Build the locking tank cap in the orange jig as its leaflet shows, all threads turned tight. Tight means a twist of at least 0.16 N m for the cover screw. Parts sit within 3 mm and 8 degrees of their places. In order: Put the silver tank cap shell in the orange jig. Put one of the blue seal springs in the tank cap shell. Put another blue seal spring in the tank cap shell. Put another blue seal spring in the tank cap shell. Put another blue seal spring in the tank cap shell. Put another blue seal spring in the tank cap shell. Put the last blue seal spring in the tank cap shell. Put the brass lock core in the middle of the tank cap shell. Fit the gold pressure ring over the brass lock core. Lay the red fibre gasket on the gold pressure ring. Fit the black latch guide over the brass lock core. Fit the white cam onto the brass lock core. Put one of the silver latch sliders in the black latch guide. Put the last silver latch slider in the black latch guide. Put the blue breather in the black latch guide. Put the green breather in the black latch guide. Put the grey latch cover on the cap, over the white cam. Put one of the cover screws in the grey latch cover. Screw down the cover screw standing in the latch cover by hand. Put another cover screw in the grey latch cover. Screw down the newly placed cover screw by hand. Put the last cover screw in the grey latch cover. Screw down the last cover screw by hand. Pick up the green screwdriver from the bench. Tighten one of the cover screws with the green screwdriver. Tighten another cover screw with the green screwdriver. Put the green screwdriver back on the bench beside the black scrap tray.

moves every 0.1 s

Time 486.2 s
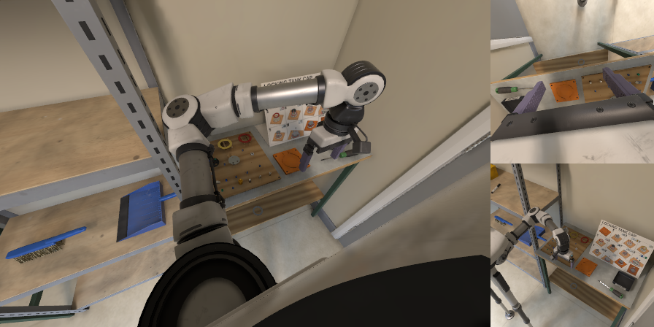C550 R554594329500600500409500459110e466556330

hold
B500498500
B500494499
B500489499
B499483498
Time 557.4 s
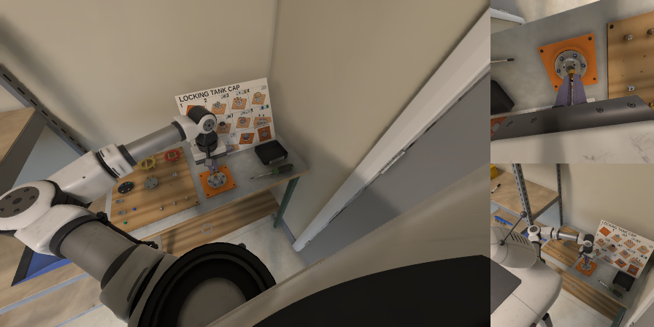C550 R469628348500600500409500459006e409569280

hold
R500500500
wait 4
R500503500498500500500
R500506500497500499500
R500510500
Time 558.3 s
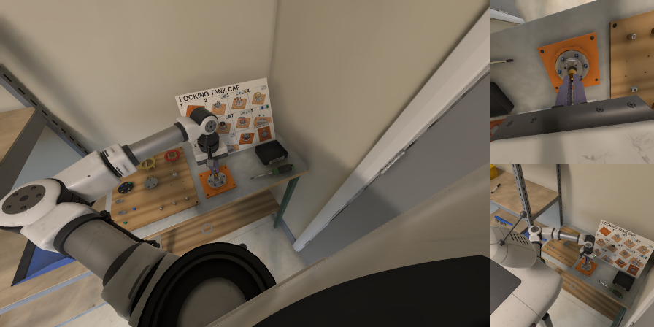C550 R469630348500600498409499459006e409570282

R500512500
R500513500
R500513500
R500512500
R500510500
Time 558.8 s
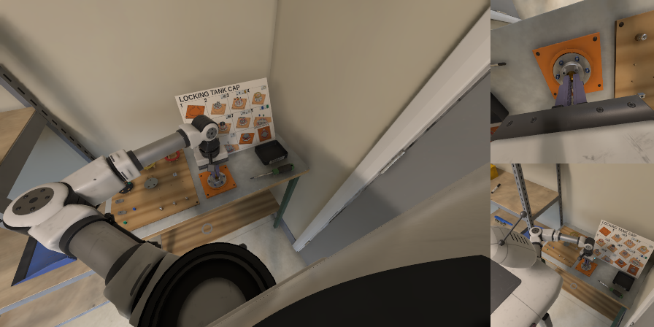C550 R469636348500600498409499459006e409574282

hold
R500502500
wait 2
R500501500500500500510
R500501500500500500505
hold
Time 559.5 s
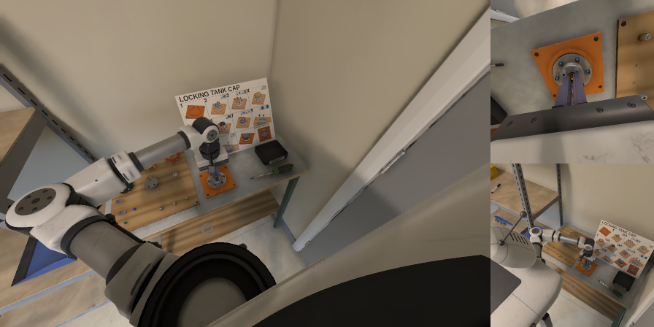C550 R469638348500600498409500459010e409574282

hold
hold
hold
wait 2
R500491500
R498483501
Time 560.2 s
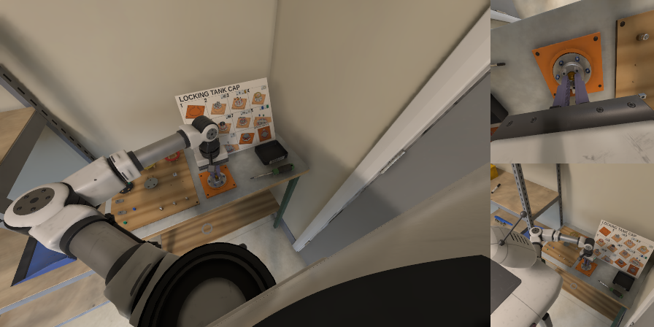C550 R469635348500600498409500459011e409574282

R485482504500499500500
R471485508500498500500
R458491512500496500500
R452497513501496500540
R449501513501496500540
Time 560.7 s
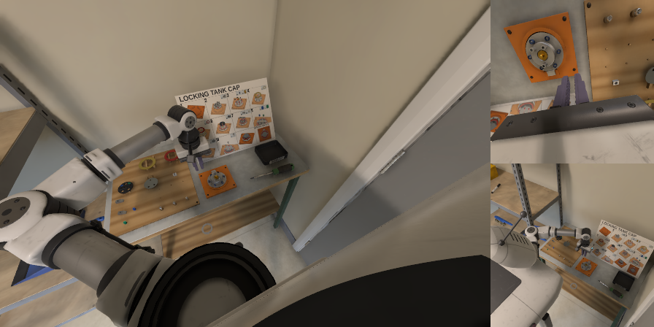C550 R450630354501600499411500454011e407570276

R448501514500496500540
R447501514500495500540
R447501514501495501540
R448501514501496501540
R448500514501496501540
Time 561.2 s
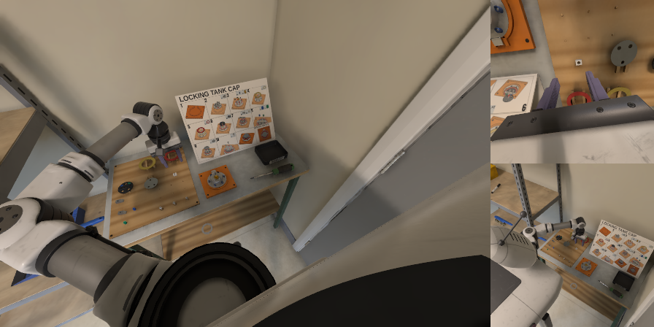C550 R422631361501600499415500447051e406571272

R448500514500496501532
R448501514500496501500
R449502514501496501500
R450504514501496500500
R456510512501496500500
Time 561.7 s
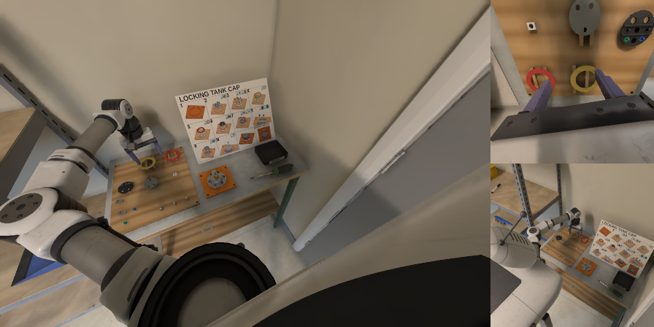C550 R395632369501600499419501441082e408572278

R465516510501497501500
R480518506
R493516503
R499510501
hold
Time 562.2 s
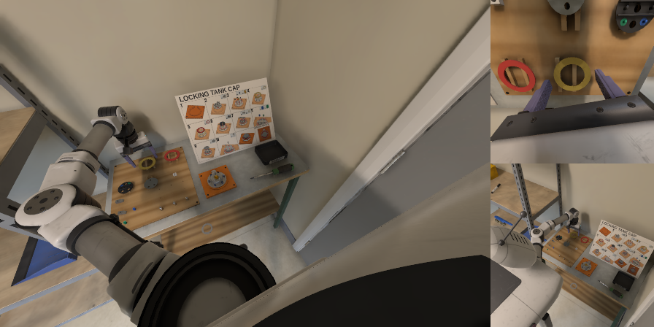C550 R387639371500600500420500440082e409576283

hold
hold
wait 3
R500504500
R500509500
R500510500
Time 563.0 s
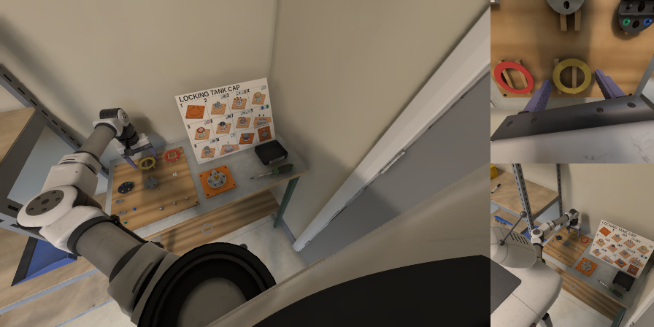C550 R387642370500600500420500439082e409577283

R500508501500500501500
hold
R501501500
hold
R500500500500500500460
R499500500500500500460
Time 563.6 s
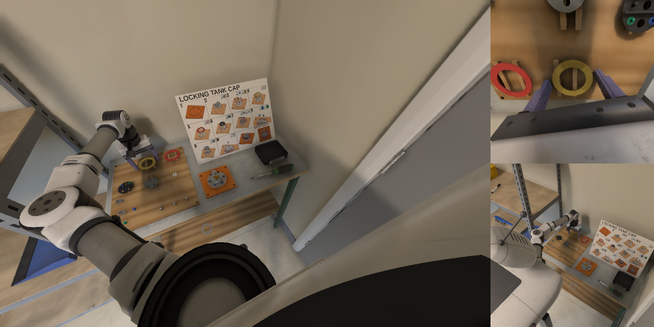C550 R387643371499600500420499439082e409578283

R500500500500500500460
hold
R500500500500500500460
R500500500500500500490
R500500500500500500490
R500500500500500500490
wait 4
R500492500
